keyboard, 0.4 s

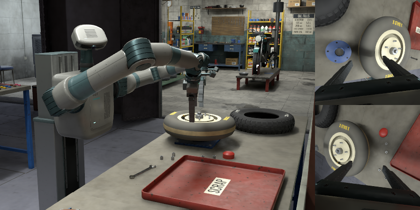R 165 380 1717, 5 93 37, -16 38 -91, 118. L 247 418 2117, -6 91 -40, -14 -40 -90, 118. Base. Camera 1354, 0 20 98, 100 0 0

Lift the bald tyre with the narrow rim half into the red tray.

R> d15 f29 w30 i1
